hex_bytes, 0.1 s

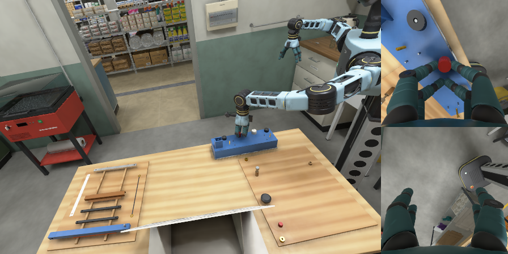R 636 531 1388, 0 100 0, 58 0 -81, 112, tips 19 -66 131, 19 66 131, -19 66 131, -19 -66 131. L 182 684 804, 0 100 0, 42 0 91, 18, tips 19 17 130, 19 -17 131, -19 -6 127, -19 6 127. Base. Camera 770, -9 60 80, 99 14 0

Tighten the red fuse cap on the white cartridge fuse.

8008008008008008000008008008008008008008008008008008008008127C68027FF7FDAD1F958008168028007EB8028007EB812800815812800800800
